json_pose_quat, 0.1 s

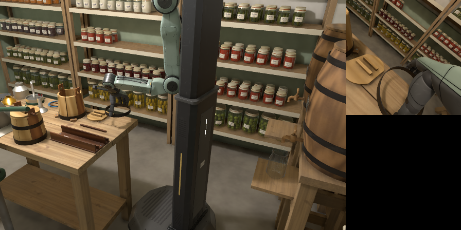R 413 39 94, 4 2 -100, 35 -94 0, 115, tips 20 -28 139, 27 140 141, 5 141 141, -16 136 140. Base. Camera -713 1124 837, 49 -75 -45, -83 -56 3
{"arm": {"position": [0.413, 0.039, 0.094], "rotation": [0.005, -0.984, -0.179, -0.022], "gripper": 0.115, "thumb": [0.020, -0.028, 0.139], "index": [0.027, 0.140, 0.141], "middle": [0.005, 0.141, 0.141], "ring": [-0.016, 0.136, 0.140]}, "base": [0.000, 0.000, 0.000]}

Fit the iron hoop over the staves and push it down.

{"arm": {"position": [0.426, 0.043, 0.128], "rotation": [0.005, -0.983, -0.182, -0.024], "thumb": [0.017, -0.002, 0.147], "index": [0.026, 0.123, 0.147], "middle": [0.006, 0.129, 0.144], "ring": [-0.015, 0.130, 0.142]}}
